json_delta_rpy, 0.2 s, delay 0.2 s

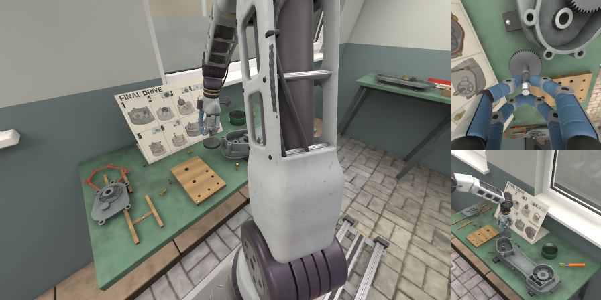R 783 -158 125, 3 17 -98, -99 15 0, 9, tips 18 -12 146, 18 12 147, -18 4 146, -18 -6 146. Base. Head -39 40. Camera 304 136 490, 59 -48 -64, -63 -77 0

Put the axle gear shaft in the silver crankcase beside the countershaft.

{"arm": {"position": {"x": -0.1, "y": 0.1, "z": 2.0}, "grip": 0.00, "thumb": {"thumb_x": 0.1, "thumb_y": 5.0, "thumb_z": -4.2}, "index": {"index_x": 0.0, "index_y": -6.0, "index_z": -7.1}, "middle": {"middle_x": 0.0, "middle_y": -5.8, "middle_z": -7.3}, "ring": {"ring_x": 0.0, "ring_y": 5.7, "ring_z": -7.2}}}
